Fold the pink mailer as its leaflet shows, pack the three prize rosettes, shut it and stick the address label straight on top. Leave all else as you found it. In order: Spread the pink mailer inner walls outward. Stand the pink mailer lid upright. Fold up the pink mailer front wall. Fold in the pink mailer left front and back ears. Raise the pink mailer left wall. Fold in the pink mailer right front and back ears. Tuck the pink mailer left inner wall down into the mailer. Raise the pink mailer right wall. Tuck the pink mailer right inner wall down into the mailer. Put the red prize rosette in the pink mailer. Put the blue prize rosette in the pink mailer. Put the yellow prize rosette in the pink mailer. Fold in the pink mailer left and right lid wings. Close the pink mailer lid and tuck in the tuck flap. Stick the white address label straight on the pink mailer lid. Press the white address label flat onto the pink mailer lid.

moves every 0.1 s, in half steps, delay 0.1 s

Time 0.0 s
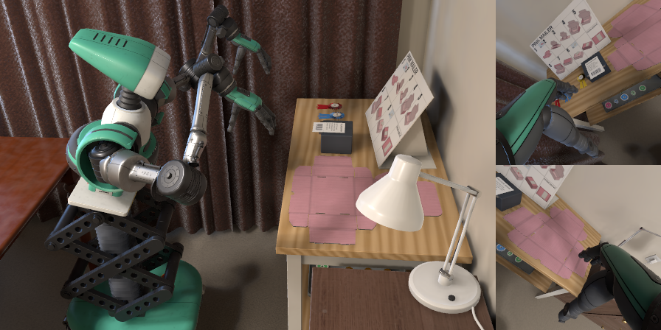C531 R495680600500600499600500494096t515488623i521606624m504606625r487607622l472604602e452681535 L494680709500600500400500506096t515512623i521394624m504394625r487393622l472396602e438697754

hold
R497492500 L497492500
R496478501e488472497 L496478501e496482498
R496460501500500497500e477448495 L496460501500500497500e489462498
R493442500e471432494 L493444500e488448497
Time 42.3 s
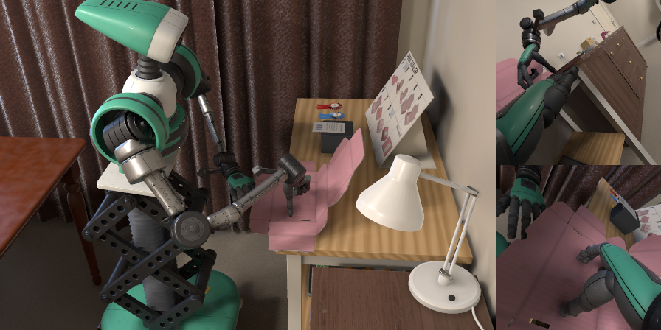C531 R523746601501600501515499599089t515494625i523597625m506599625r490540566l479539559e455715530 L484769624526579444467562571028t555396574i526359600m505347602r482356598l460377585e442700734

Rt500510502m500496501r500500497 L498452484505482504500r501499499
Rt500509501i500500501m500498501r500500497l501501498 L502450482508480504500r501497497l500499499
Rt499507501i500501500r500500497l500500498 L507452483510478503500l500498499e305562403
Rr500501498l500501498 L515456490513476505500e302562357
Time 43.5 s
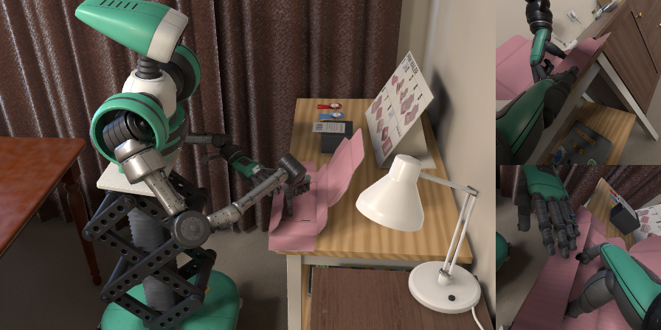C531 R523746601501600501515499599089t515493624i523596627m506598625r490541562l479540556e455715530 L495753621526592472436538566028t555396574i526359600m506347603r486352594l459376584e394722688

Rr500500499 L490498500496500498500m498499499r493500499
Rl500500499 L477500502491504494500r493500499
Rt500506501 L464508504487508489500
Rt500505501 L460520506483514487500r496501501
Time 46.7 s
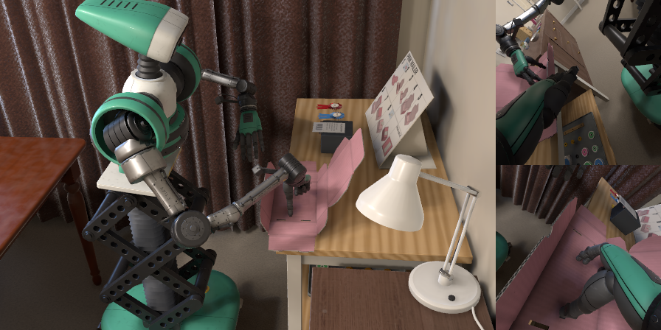C531 R523746601501600501515499599090t515492624i523597626m506598624r490541565l478540559e455715530 L489739671509599494503506600028t556396574i526359600m505346602r482355597l460375583e420683742

Lt522541526i499518516m501518515r501533521l502515514
Lt506569541i498529521m501533520r505582513l509555520
Lt466587541i498528517m501535516r507594471l517579492
Lt445574524m501524509r506562451l515563462
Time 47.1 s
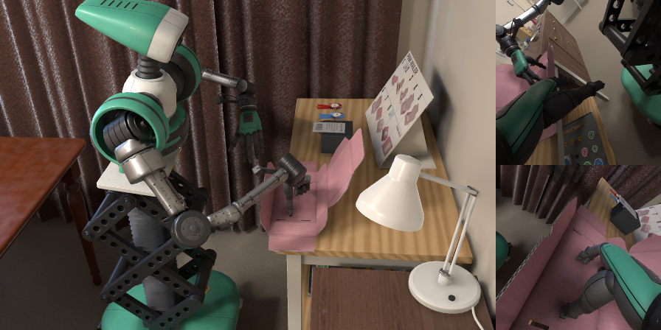C531 R523746601501600501515499599090t515492624i523597626m506598624r490541565l478540559e455715530 L489739671509599494503506600057t573450609i525382619m506373620r486421618l465417605e420683742

Lt453544507m501514503l515524459
Lt475522497
Lt489509498r500501493l501500494
Lr500500495l501500498
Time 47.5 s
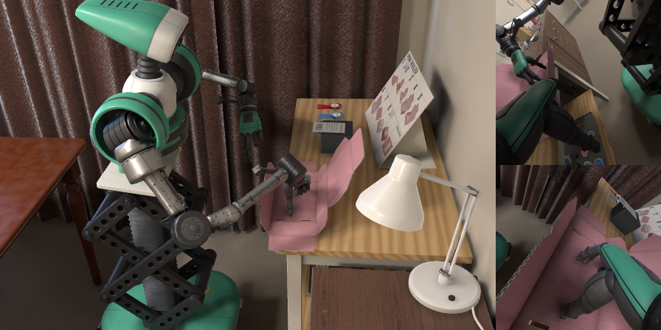C531 R523746601501600501515499599090t515492624i523597626m506598624r490541565l478540559e455715530 L489739671509599494503506600096t519510624i524393624m507393625r490460571l478461561e419683742

Ll500500499
L506500501t499500500
L512496506
L522486516e505512497
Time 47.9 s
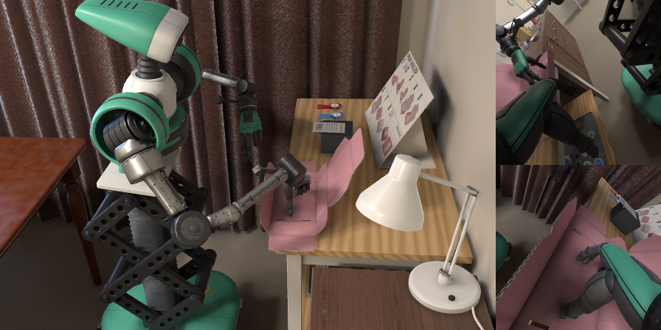C531 R523746601501600501515499599090t515492624i523597626m506598624r490541565l478540559e455715530 L489739672509599494503506600096t515512623i524394624m507393625r490460566l478461560e420683742

L526482519e507516495
L518488512e502514496
hold
L504500499
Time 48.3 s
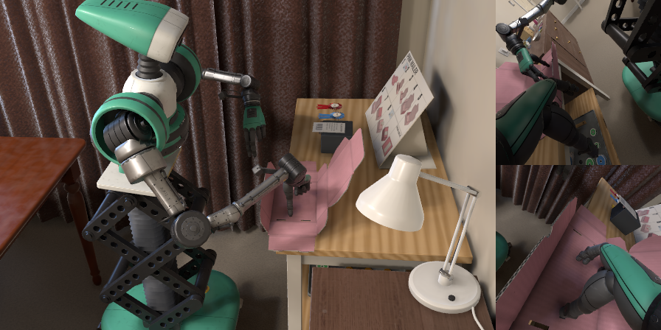C531 R523746601501600501515499599090t515492624i523597626m506598624r490541565l478540559e455715530 L492736675509599494503506600096t515512623i524394624m507393625r490460566l478461560e420685741

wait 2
L504502499
hold
Le495516493
Le491536484
L503502500e488550477
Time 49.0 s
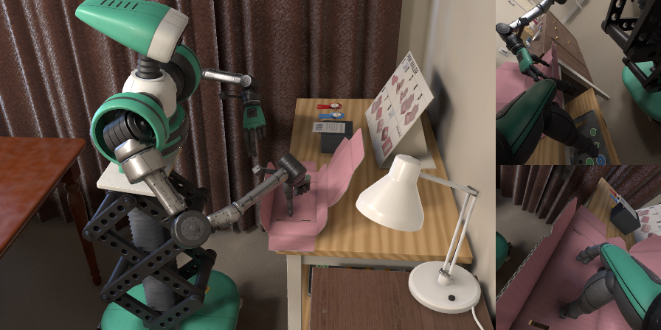C531 R523746601501600501515499599090t515492624i523597626m506598624r490541565l478540559e455715530 L492736675509599494503506600096t515512623i524394624m507393625r490460566l478461560e420686741

Le487556472
L507506495t500496501i500508502m500504500e495558469
L520518480m500506500e518544477
L532528462t500496501i500506501e543522494
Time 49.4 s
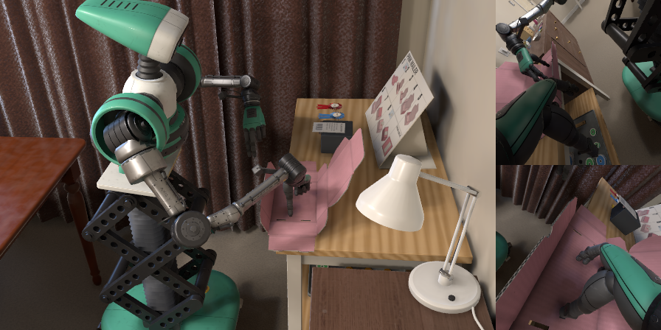C531 R523746601501600501515499599090t515492624i523597626m506598624r490541565l478540559e455715530 L492737675509599494503506600096t515511623i524396625m507394625r490460566l478461560e418697735

L535528446503500500500t500496501m500505500e558506505
L531522436t500494501i500501500m500501500r500500499
L529510437t500499500i500499500
L531502451t500498500i500501500m500502500
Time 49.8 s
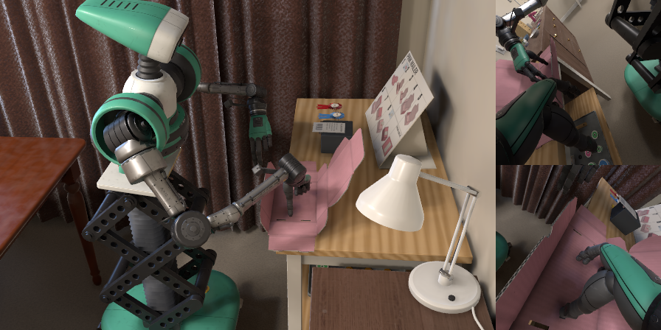C531 R523746601501600501515499599090t515492624i523597626m506598624r490541565l478540559e455715530 L498742665508600496503504600089t515505625i524402626m507400625r490460566l478461560e429700735

L542492483t500501500i500499500m499500500
L553484506m500501500
L563482506i500499500
L566486490
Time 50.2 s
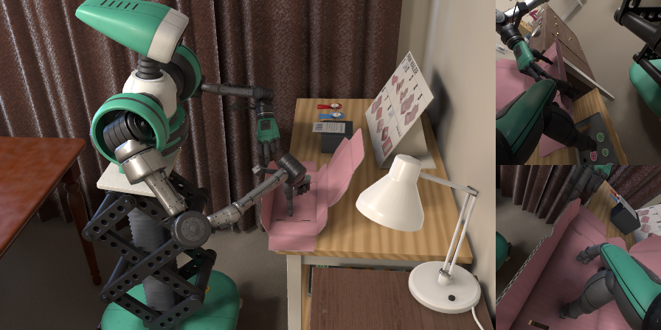C531 R523746601501600501515499599090t515492624i523597626m506598624r490541565l478540559e455715530 L505740660509600495503504600089t515505625i524401626m507401625r490460566l478461560e438701734

L561490469498498501500i500501500m499501500
L550494450
L533500437
L516506432
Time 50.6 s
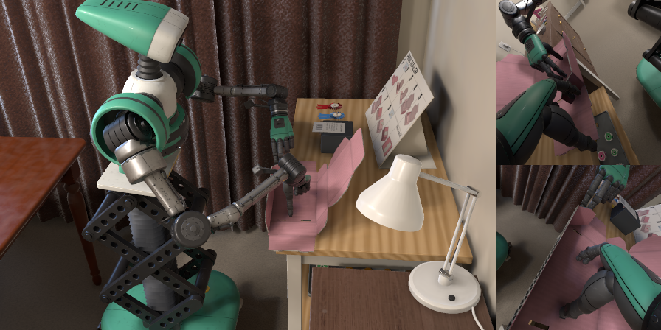C531 R523746601501600501515499599090t515492624i523597626m506598624r490541565l478540559e455715530 L516738655508600495503505600088t515505625i524402626m507403626r490460566l478461560e450705729

L499514434m499499500
L491518440m499498500
L486518453
L486514470i500497499m500500499
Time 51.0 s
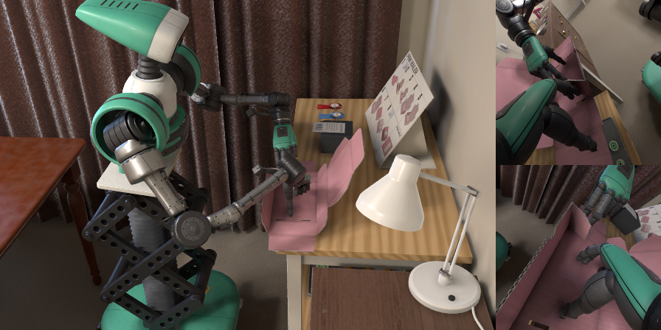C531 R523746601501600501515499599090t515492624i523597626m506598624r490541565l478540559e455715530 L517740642508600495503505600087t515505625i524404626m506402626r490460566l478461560e456710722

L491510484m501500500
L502502499
L515494514
L523486533i501498500
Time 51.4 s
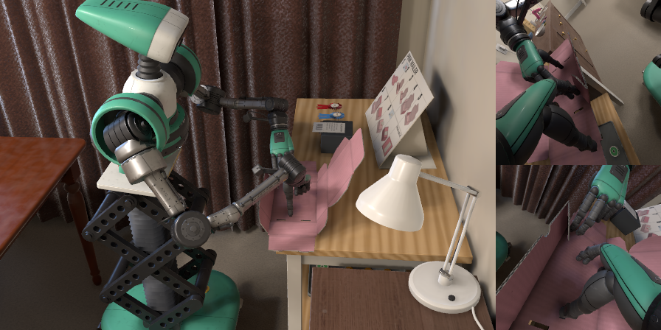C531 R523746601501600501515499599090t515492624i523597626m506598624r490541565l478540559e455715530 L514741638509599495503505600088t515505625i523402625m506401625r490460566l478461560e456711721

L524484551i501499500
L517486564
L501494570i500501500e467474536
L498498566500498503500
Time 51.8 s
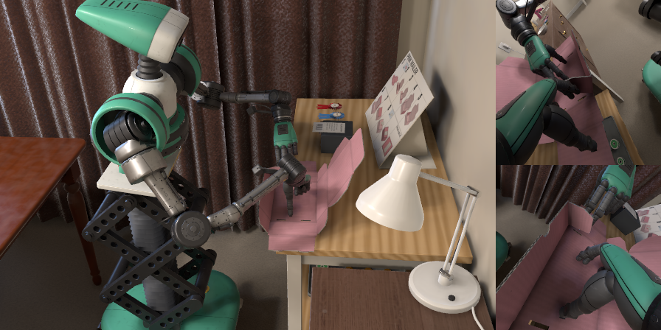C531 R523746601501600501515499599090t515492624i523597626m506598624r490541565l478540559e455715530 L518738647509599495503505600089t515505625i524400625m506401626r490460566l478461560e455707725

L514502551499490508500
L538506536499482516500i500501500
L561508523497476524500
L573508516497472527500
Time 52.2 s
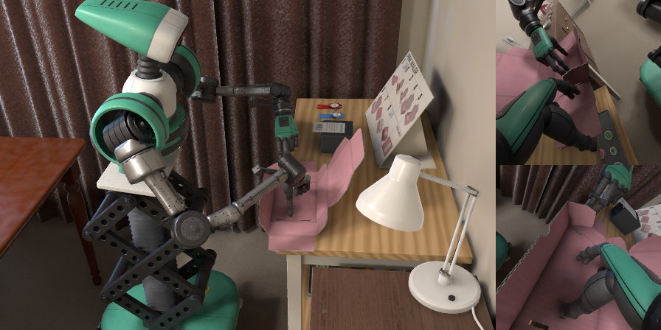C531 R523746601501600501515499599090t515492624i523597626m506598624r490541565l478540559e455715530 L520738658504600494496506600089t515505625i524401625m506401626r490460566l478461560e451704729

L578508516495470528500
L576508517496470525500
L575508515496470525500
L578508513497472524500
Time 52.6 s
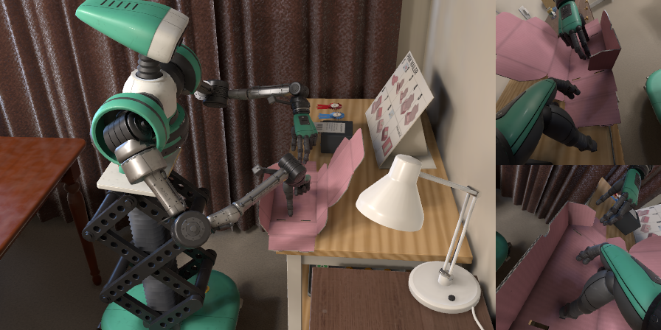C531 R523746601501600501515499599090t515492624i523597626m506598624r490541565l478540559e455715530 L533739662487599490475507597088t515505625i524402625m506401626r490460566l478461560e462706722

L585508508496476522500
L588508499496480515500
L586508483
L569508466501496502500
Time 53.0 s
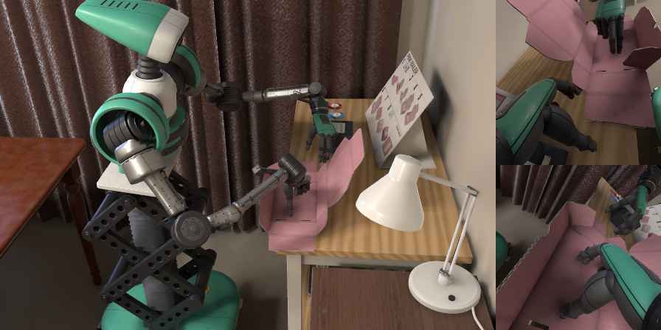C531 R523746601501600501515499599090t515492624i523597626m506598624r490541565l478540559e455715530 L549740663474595484459504591088t515505625i524402625m506401626r490460566l478461560e474705713

L530508446
L492508444
L466502460
L457494481500500497500
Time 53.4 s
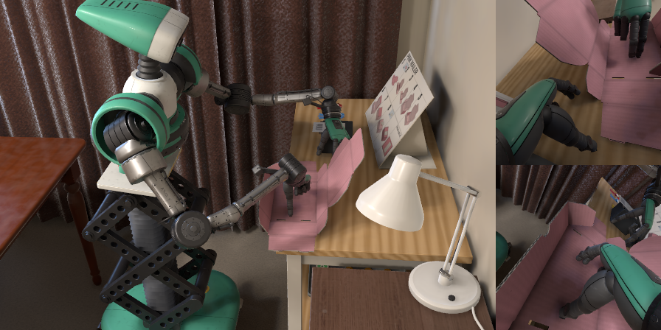C531 R523746601501600501515499599090t515492624i524597626m506598624r490541565l478540559e455715530 L556741654473595484457503590088t515505625i524402625m506401626r490460566l478461560e481705705

L448488500502500496500
L441486503504500492500
L436488489506500488500
L441492469508500487500
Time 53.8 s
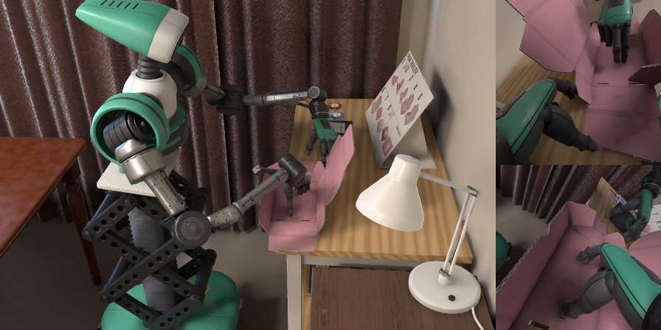C531 R523746601501600501515499599090t515492624i524597626m506598624r490541565l478540559e455715530 L545739653477596485457503590089t515505625i524401625m506401626r490460566l478461560e472708713

L452496451508500487500
L466504438508500487500
L484512430505502489500
L501518433503502493500
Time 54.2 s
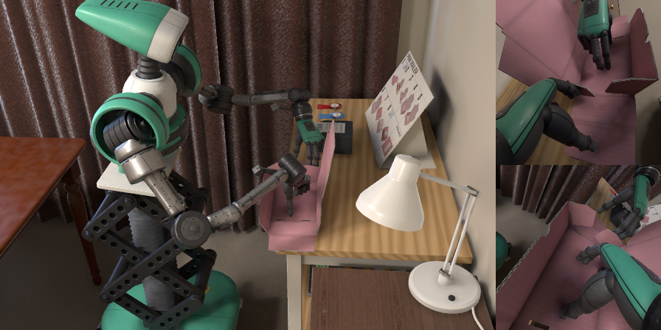C531 R523746601501600501515499599090t515492624i523597626m506598624r490541565l478540559e455715530 L535738645487599490456503590088t515505625i523403625m506401626r490460566l478461560e465710717

L512520447i500499500
L516516467502500499500
L513510483m500498499
L506504498
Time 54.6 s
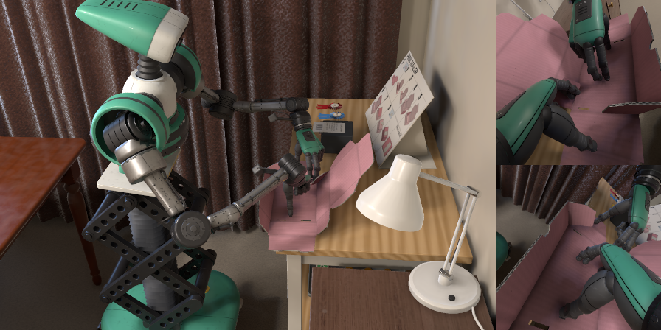C531 R523746601501600501515499599090t515492624i523597626m506598624r490541565l478540559e455715530 L535741634490599492457503590088t515505625i524401625m506403626r490460566l478461560e468712711

L497494517
L493488535498500501500m500498500
L496484552498500504500
L505488565497500510500
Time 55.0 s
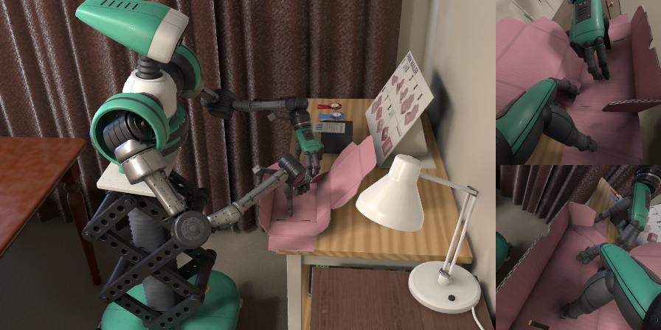C531 R523746601501600501515499599090t515492624i523597626m506598624r490541565l478540559e455715530 L534739637491599492457504590089t515505625i524401625m506401625r490460566l478461560e466712713

L520492569494500512500
L519502568494498509500m500501500
L491514566497492495500
L458522565500490480500
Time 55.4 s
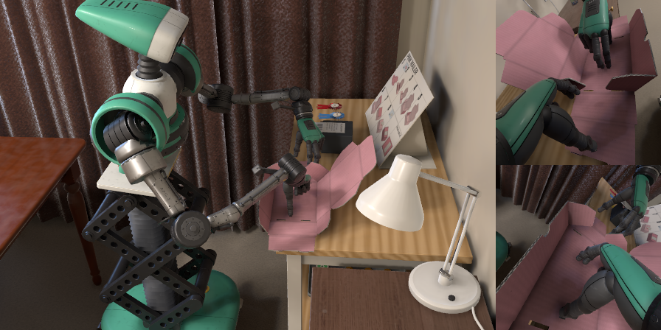C531 R523746601501600501515499599090t515492624i523597626m506598624r490541565l478540559e455715530 L536737650485598488456505590089t515505625i524401625m506401625r490460566l478461560e464709719

L429522556499492474500
L414516542495498476500e372474555
R498534494 L402516531493504483500e360498521
L398518529491506487500e353512494
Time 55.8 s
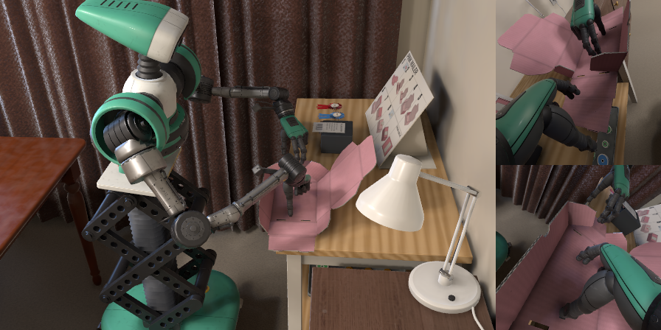C531 R523746601501600501515499599090t515492624i523597626m506598624r490541565l478540559e455715530 L524741662501599485453514587089t515505625i524401625m506401625r490460566l478461560e442704732

L402524528491500487500
L414532527492492489500
L435546522493480493500
L452558519495470496500
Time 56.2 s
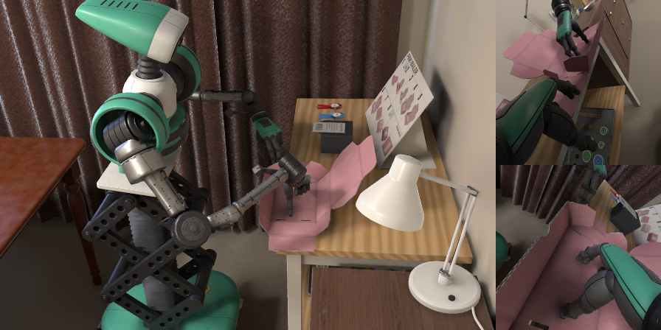C531 R523746601501600501515499599090t515492624i523597626m506598624r490541565l478540559e455715530 L504745668512597479454524586089t515505625i524401625m506401625r490460566l478461560e413705728

L464566518496464498500
L470562517496466498500
L483540510497478500500
hold
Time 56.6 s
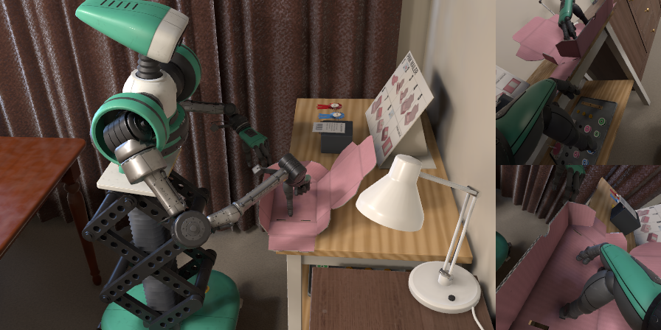C531 R523746601501600501515499599090t515492624i523597626m506598624r490541565l478540559e455715530 L496756672520596478437529572089t515505625i524401625m506401625r490460566l478461560e393705717

hold
L503502498
hold
L500508500499498498500
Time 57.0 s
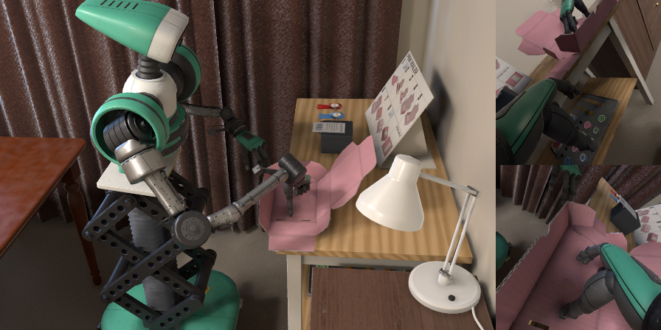C531 R523746601501600501515499599090t515492624i523597626m506598624r490541565l478540559e455715530 L495758672521595479435530570089t515505625i524401625m506401625r490460566l478461560e391705715

L489528505498484497500
L475550510495472496500
L473554510495470496500
L479544508498476497500
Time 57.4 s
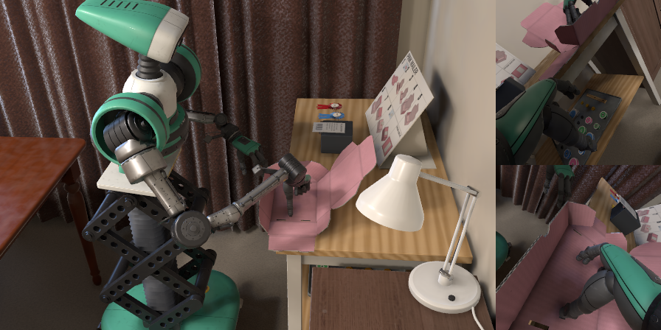C531 R523746601501600501515499599090t515492624i523597626m506598624r490541565l478540559e455715530 L492764673526594479427533560089t515505625i524401625m506401625r490460566l478461560e386705710

L489524505
L498510501500496500500
L503502500
hold
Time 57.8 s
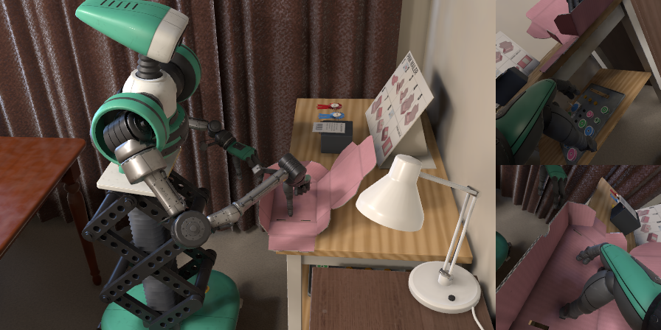C531 R523746601501600501515499599090t515492624i523597626m506598624r490541565l478540559e455715530 L490768674529594481423535554089t515505625i524401625m506401625r490460566l478461560e381704704

hold
hold
hold
L504498499
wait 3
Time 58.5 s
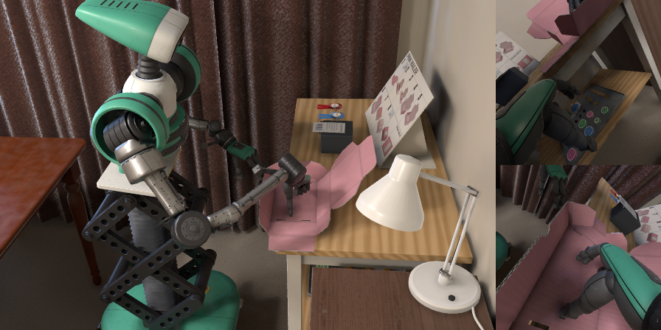C531 R523746601501600501515499599090t515492624i523597626m506598624r490541565l478540559e455715530 L490768674529594481423535554089t515505625i524401625m506401625r490460566l478461560e381704704

Li497497500m498490500
Li499483495m498483497
Li501484494m498483496
Li502492496m500483494
Li502493496m500483493
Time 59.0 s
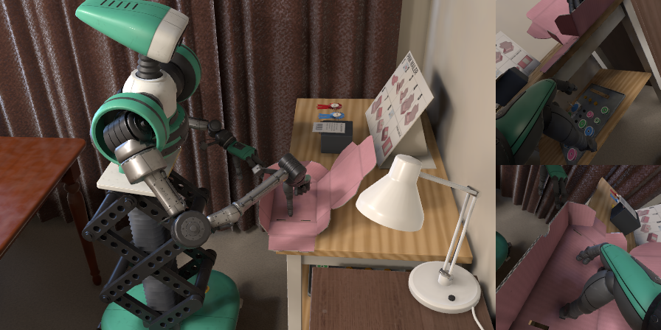C531 R523746601501600501515499599090t515492624i523597626m506598624r490541565l478540559e455715530 L490768674529594481423535554096t515505625i523388622m504386623r490460566l478461560e381704704

Lm500484492
Lm500487493
Li500493496m500491495
Li500493496m500494497
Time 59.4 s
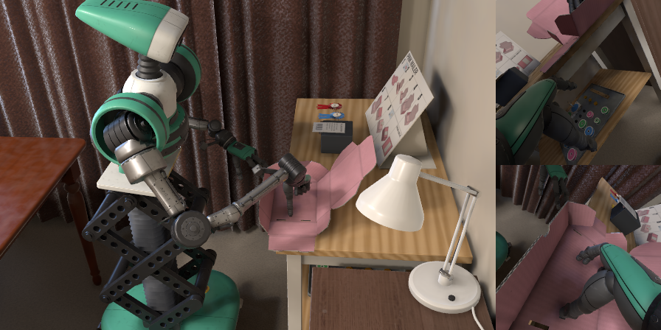C531 R523746601501600501515499599090t515492624i523597626m506598624r490541565l478540559e455715530 L490768674529594481423535554096t515505625i524385620m504365614r490460566l478461560e381704704

Li500493496m500495497
Li501493496m500495498
Li501494496m500496498
Li501494496m500496498
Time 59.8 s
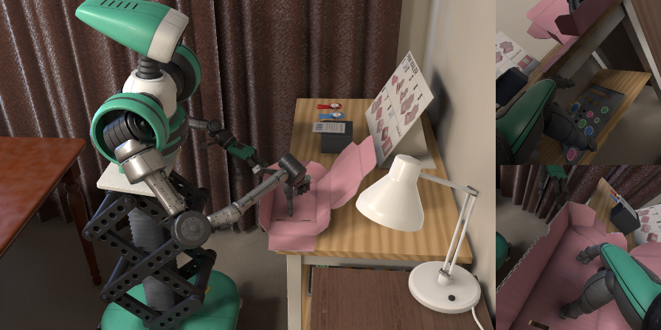C531 R523746601501600501515499599090t515492624i523597626m506598624r490541565l478540559e455715530 L490768674529594481423535554096t515505625i524378617m504357609r490460566l478461560e381704704

L512502496i501494495m500495496
L529500492500498500500i501494495m500495496
L545500487i500494495m500496496
L559496483i500494495m500496497
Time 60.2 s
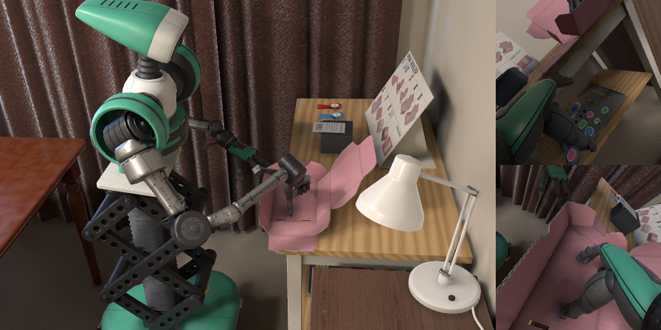C531 R523746601501600501515499599090t515492624i523597626m506598624r490541565l478540559e455715530 L492768674529594481423535553096t515505625i525373613m504351605r490460566l478461560e383705704

L553488484i500494495
L531472492501498502500i501494495
L513458498501500502500i501494495
L510452500501502502500i501494495m496496495e502498503
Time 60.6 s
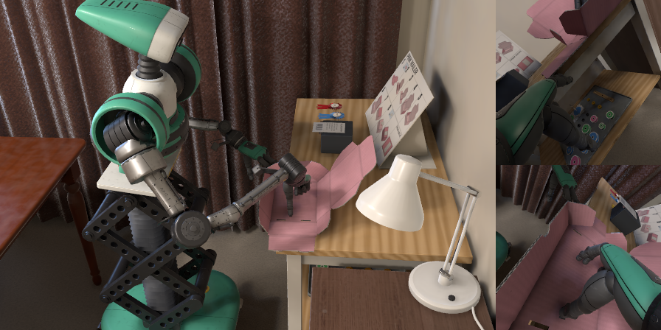C531 R523746601501600501515499599090t515492624i523597626m506598624r490541565l478540559e455715530 L500765671529594481423535553096t515505625i525369610m507349605r490460566l478461560e389711704

L516454506502510503500i501494495m494494492e516500523
L524458513503522505500i500495495m491493491e542500549
L530460515504530509500i500495495m493493490
L534460513505532507500i500495494m498495493
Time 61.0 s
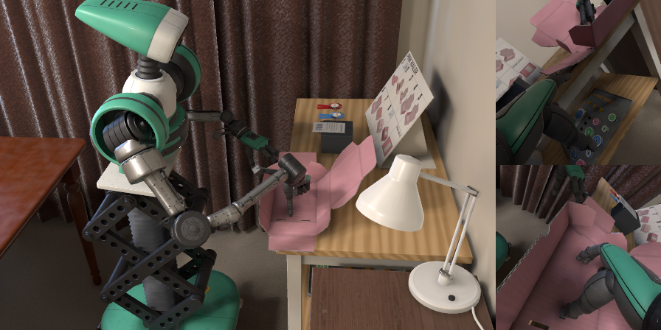C531 R523746601501600501515499599090t515492624i523597626m506598624r490541565l478540559e455715530 L502756672526595481426532560096t515505625i526363605m501346600r490460566l478461560e392711709

L533460506505532507500i501495494m505498497
L534460500503534505500i501495494m511503505
L538462495502536503500m514506508
L542466490501538502500i500496494m513505506
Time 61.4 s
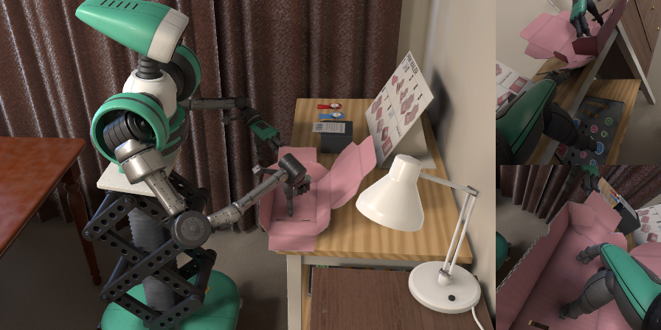C531 R523746601501600501515499599090t515492624i523597626m506598624r490541565l478540559e455715530 L508748674517596479441527576096t515505625i527358600m503344598r490460566l478461560e407710721

L545468487501538502500i501495494m503504505
L546470485500538500500m494500501
L543476481497538500500i501495494m491499499
L543482477494538499500i500496494m494498498
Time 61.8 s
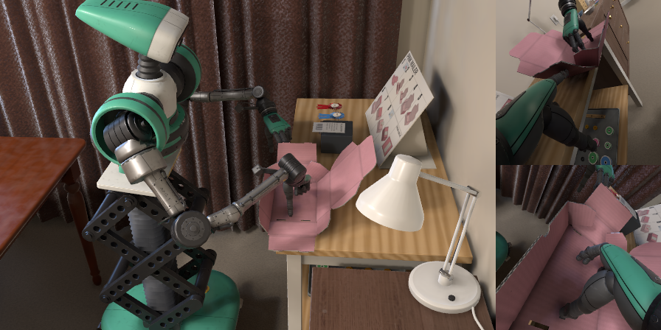C531 R523746601501600501515499599090t515492624i523597626m506598624r490541565l478540559e455715530 L515742672510597476463526589096t515505625i527356597m511348604r490460566l478461560e425708729

L540488474492538499500i500496493m497496495
L540492469490536500500
L535494460490532500500i499501500
L529494447490528500500i499504506m500495493
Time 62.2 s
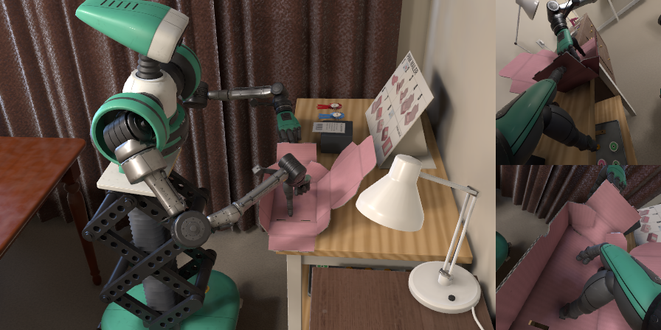C531 R523746601501600501515499599090t515492624i523597626m506598624r490541565l478540559e455715530 L522739666504595470488530595096t515505625i527352589m505346602r490460566l478461560e443709728

L518498436492522499500i500504506
L511504426493516500500i500503504m499495493
L505510425496510501500m499495493
L505514435497506500500m500496493
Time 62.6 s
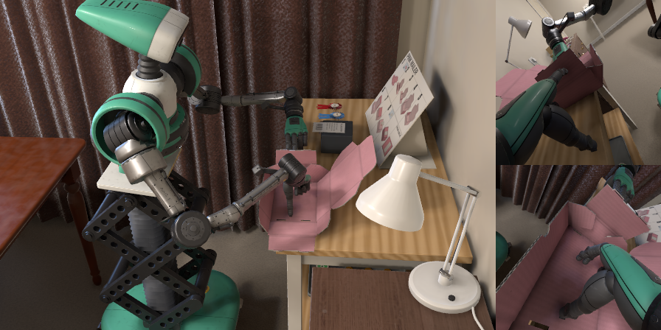C531 R523746601501600501515499599090t515492624i523597626m506598624r490541565l478540559e455715530 L526738654499593464504536593096t515505625i527356596m504342597r490460566l478461560e454712721

L503508463
L504498502500498500500m501497495
L504486536503496500500m502496494
L503478559503494500500
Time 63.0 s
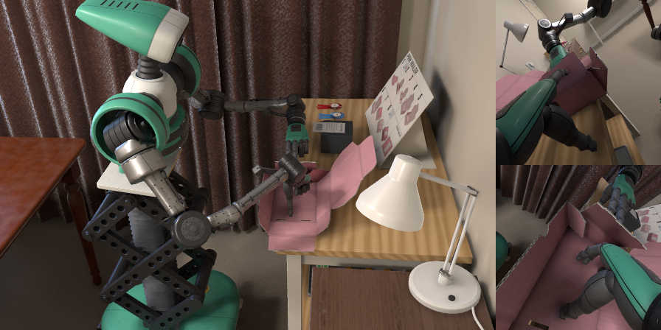C531 R523746601501600501515499599090t515492624i523597626m506598624r490541565l478540559e455715530 L526739647498593463506537593096t515505625i526357596m504340594r490460566l478461560e456714718

L499476567506490501500m501500500
L494480568506486501500m500506509
L489484564508480501500m499511515
L484488560511474502500m498512515
